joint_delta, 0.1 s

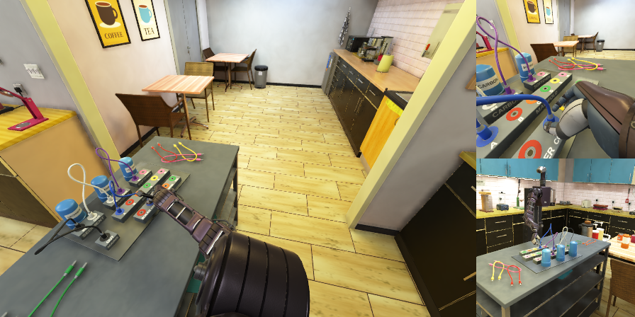R joints 16 31 15 63 5 -34 82, 541 -535 67, 70 9 -71, 14 -99 1, 12, tips 12 22 104, 13 56 105, 6 37 58, -9 34 53, -18 32 49. Torso joints 809. Base. Head -78 37. Camera 68 -89 684, 16 -78 -60, -98 -20 0

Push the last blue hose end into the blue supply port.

R500500500500500500500501t500500500i500500501m500500502r500500501l500500501 B500500500
